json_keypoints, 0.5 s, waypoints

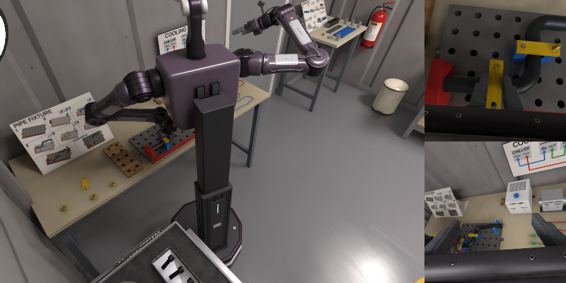R 374 -380 567, 62 61 -50, 51 -79 -33, 110. L 281 128 99, 55 18 -82, 32 -95 0, 21. Base. Camera -818 340 1126, 64 -31 -70, -42 -91 0
{"right": {"points": [300.1, -453.1, 626.5, 341.1, -328.7, 588.4, 407.6, -431.7, 545.2]}, "left": {"points": [216.0, 106.3, 197.7, 287.9, 108.4, 99.5, 274.9, 147.1, 99.4]}, "base": [0.0, 0.0, 0.000]}

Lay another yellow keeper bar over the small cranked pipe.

{"right": {"points": [300.0, -453.4, 626.4, 341.1, -329.0, 588.2, 407.6, -432.1, 545.2]}, "left": {"points": [216.0, 105.9, 183.1, 286.1, 112.9, 84.8, 276.3, 142.2, 84.7]}}
